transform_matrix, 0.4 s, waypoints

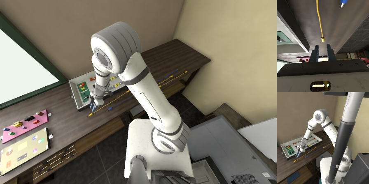R 230 492 60, -41 48 -78, -76 -65 0, 23. Camera -8 153 686, 53 2 -85, 4 -100 0
matrix: 0.504 -0.763 -0.406 0.230 -0.595 -0.647 0.477 0.492 -0.626 0.001 -0.779 0.060; gripper: 0.023

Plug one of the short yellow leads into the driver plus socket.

matrix: 0.508 -0.757 -0.411 0.208 -0.592 -0.653 0.473 0.517 -0.626 0.003 -0.780 0.012
